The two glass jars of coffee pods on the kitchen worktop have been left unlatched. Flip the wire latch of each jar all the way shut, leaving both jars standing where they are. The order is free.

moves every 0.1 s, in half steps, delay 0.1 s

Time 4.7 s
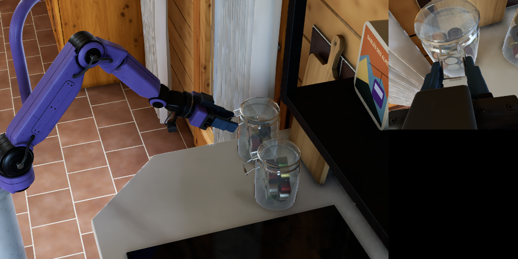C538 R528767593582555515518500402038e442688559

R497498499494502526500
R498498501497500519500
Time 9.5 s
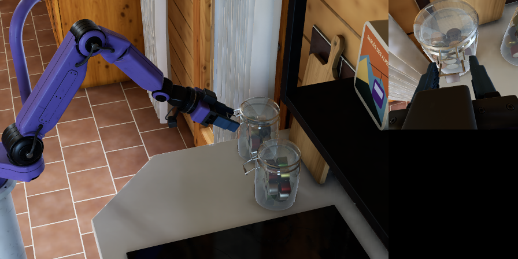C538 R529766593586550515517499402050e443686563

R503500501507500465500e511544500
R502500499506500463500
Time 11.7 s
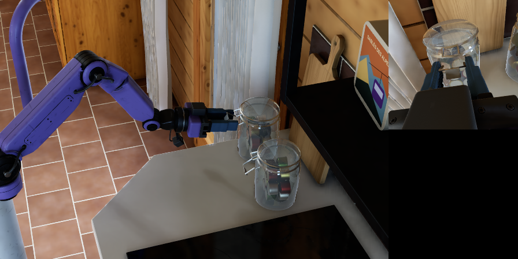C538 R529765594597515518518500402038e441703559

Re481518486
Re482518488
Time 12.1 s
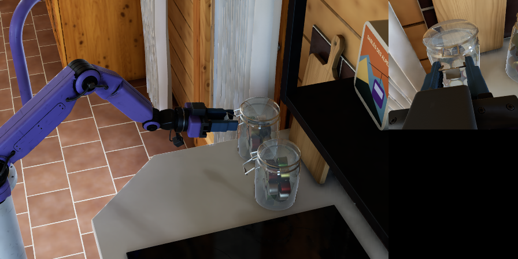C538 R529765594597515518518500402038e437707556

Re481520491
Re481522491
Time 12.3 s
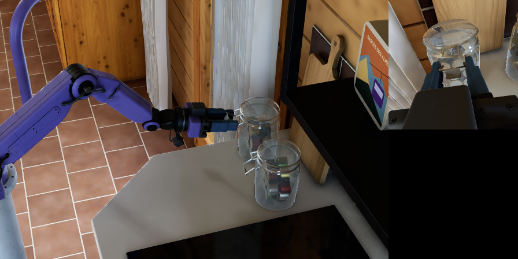C538 R529765594597515518518500402038e435710555

Re481520491
R502500499497500512500
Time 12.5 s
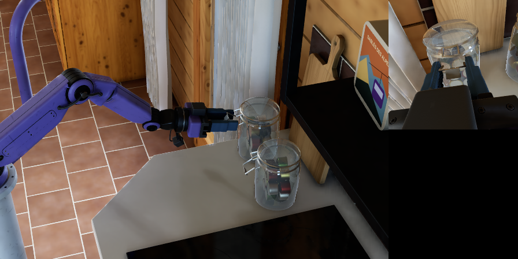C538 R529765594597515518518500402038e433712554

R502498499495502528500
R501498497493502535500
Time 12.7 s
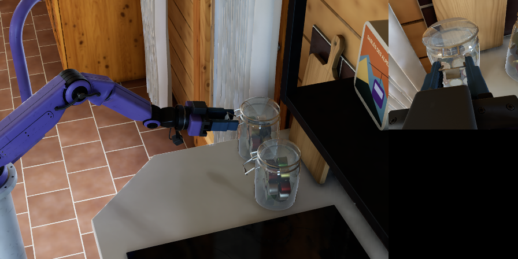C538 R529765594595525517518500402038e433708553

R501498497491500536500
R501498497491500536500
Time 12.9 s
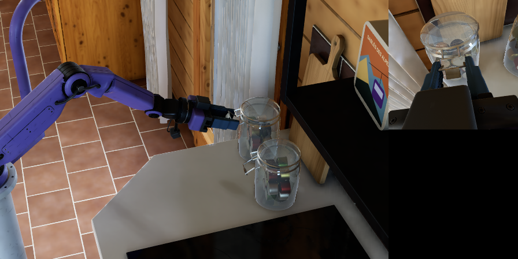C538 R529765593591539516518500402038e434703552

R500500500493500535500
R500500500494500531500
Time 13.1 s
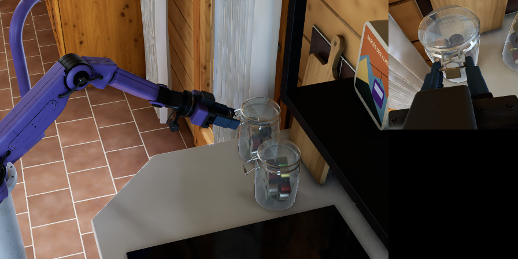C538 R530765593584552515518500402038e436697553

R500500500493500529500
R500500500495500528500e524460516
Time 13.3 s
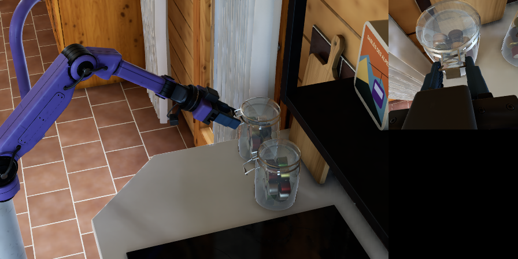C538 R530765593578561514518500402038e439692554

R500500500494500526500e520470517
R500500500495500524500
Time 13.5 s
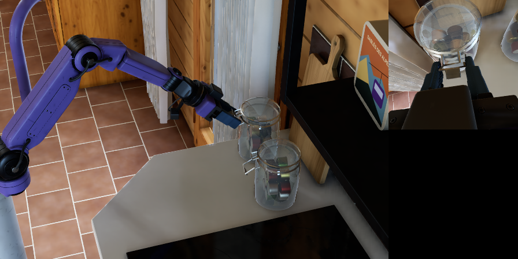C538 R530765593571569513517500402038e441688556

R502500499495500524500
R502500499493500525500
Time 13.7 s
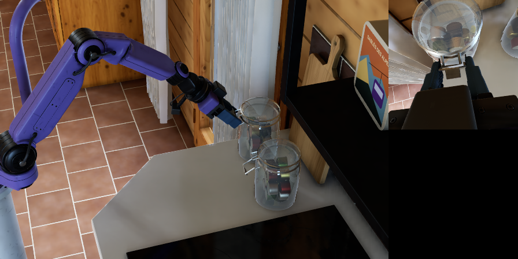C538 R530765593565575512518500402038e443685559

R502500499494500526500
R502502499495500528500
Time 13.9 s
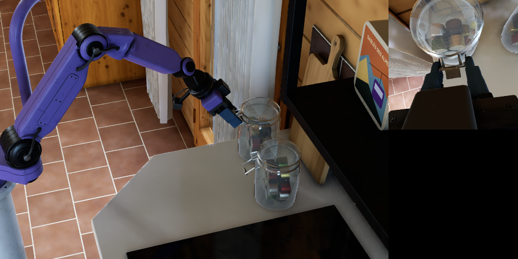C538 R530765594557582510518500402038e445686560

R502502499492500532500
R502502499492500534500
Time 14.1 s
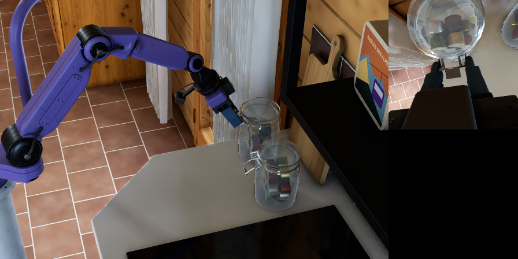C538 R530764594547588509518500402038e448688561

R500504500495500524500
R498506501498500512516
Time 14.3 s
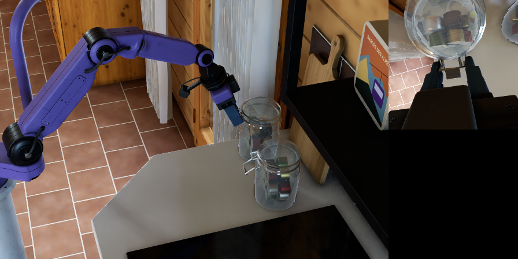C538 R530764594539592507518500402038e450690562

hold
hold
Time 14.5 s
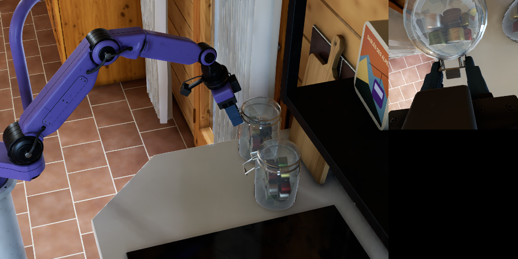C538 R530764594538592507518500402038e450690562

hold
R502502499498500501500
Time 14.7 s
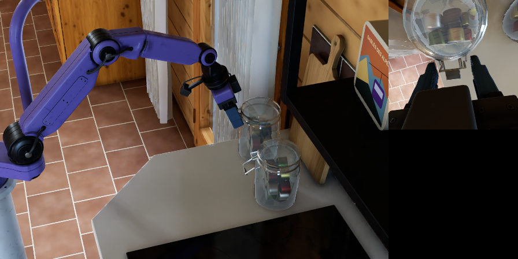C538 R530765594537592507518500402054e451690562

hold
hold
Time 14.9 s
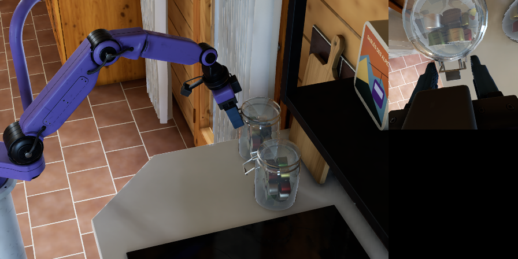C538 R530765594537592507518500402054e451690563

hold
R477496482504492490516
R456490462508484477500
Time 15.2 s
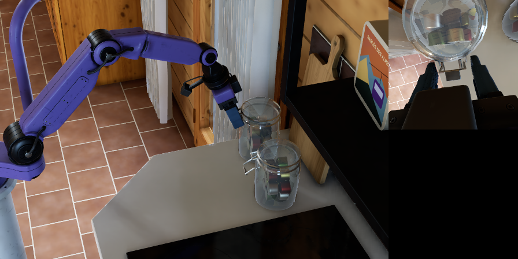C538 R529765594538592507519500402054e448688560

R456488447508482473500
R465490443508484473500
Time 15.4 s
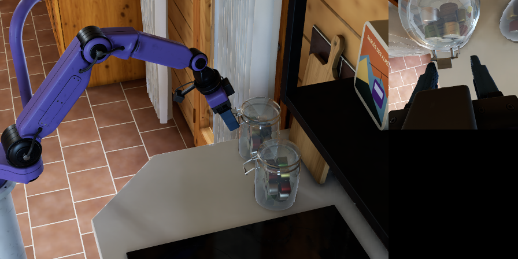C538 R524763588547587513525501403070e441682553

R475490435509490470500
R480492437508494468500
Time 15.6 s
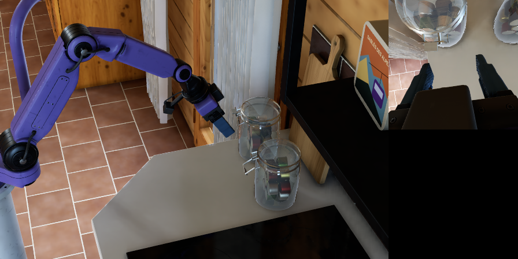C538 R520762581555581518531501405070e436678547

R485496450507498475500
R490498465506500482500
